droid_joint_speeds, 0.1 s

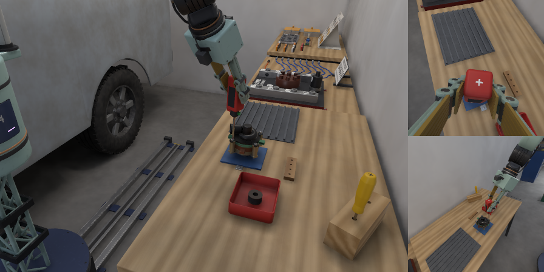R joints -11 43 114 86 25 -133, 803 288 245, 25 47 -85, 89 -46 1, 41. Torso joints 333. Base. Camera 985 -551 568, -28 83 -49, 94 33 2

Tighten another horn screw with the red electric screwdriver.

[0.01, 0.01, -0.01, 0.00, 0.00, -0.01, 0.82, 0.000, 0.000, 0.000, 0.00]
